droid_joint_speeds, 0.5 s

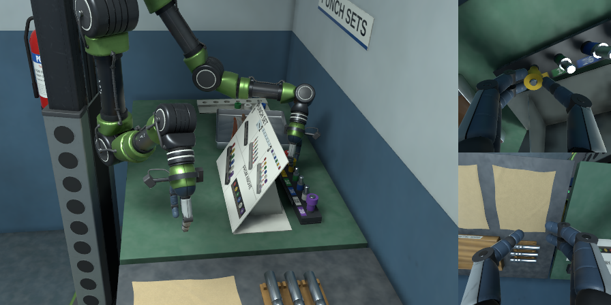R joints 44 -7 138 -15 -94 -162, 307 -478 1098, 0 0 -100, -37 93 0, 34, tips 0 -26 146, 12 25 147, -12 25 147. L joints -2 26 62 39 -96 80, 604 129 907, -1 0 -100, -24 -97 0, 21, tips 0 19 146, 12 -19 147, -12 -19 146. Torso joints 759. Base. Camera 453 -1310 1798, -5 85 -52, 100 8 4

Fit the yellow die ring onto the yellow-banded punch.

[-0.01, 0.00, 0.00, 0.00, 0.00, 0.00, 0.73, 0.000, 0.000, 0.000, 0.000, 0.000, 0.000, 0.000, 0.000, 0.000, 0.00, 0.01, -0.02, 0.00, 0.01, -0.01, 0.95, 0.000, 0.000, 0.000, 0.000, 0.000, 0.000, 0.000, 0.000, 0.000, 0.000, 0.000, 0.000, 0.000]
